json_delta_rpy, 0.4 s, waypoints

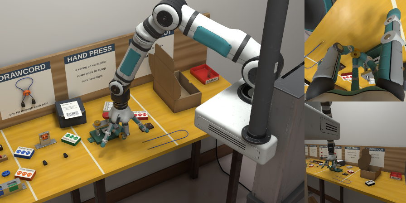R 566 189 63, 0 0 -100, 95 -30 0, 22, tips 0 -18 146, 101 -33 139, 12 16 146, -11 16 146, -101 -32 139. Base. Camera -624 1204 1370, 57 -57 -59, -71 -71 0

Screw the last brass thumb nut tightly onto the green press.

{"arm": {"position": {"x": 52.2, "y": -46.5, "z": 52.2}, "rotation": {"roll": 0.1, "pitch": 0.0, "yaw": 4.7}, "grip": 0.05, "thumb": {"thumb_x": 0.0, "thumb_y": 9.1, "thumb_z": -5.1}, "index": {"index_x": -5.8, "index_y": 1.8, "index_z": 4.0}, "middle": {"middle_x": -5.0, "middle_y": -7.0, "middle_z": -4.0}, "ring": {"ring_x": 5.0, "ring_y": -7.0, "ring_z": -4.0}, "little": {"little_x": 0.2, "little_y": 0.2, "little_z": 0.3}}, "base": {"forward": -0.1, "left": 0.1, "turn_left": 0.0}}
